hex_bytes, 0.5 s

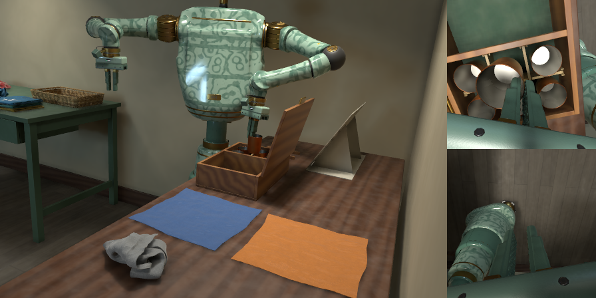R -426 216 1524, 1 100 1, -99 1 17, 16. L 133 362 1475, -9 99 -7, -62 0 78, 5. Base. Camera 516, 2 28 96, 100 -7 0

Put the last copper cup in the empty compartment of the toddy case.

800800800800800800DB47BA7F7A98800800800F44800800800
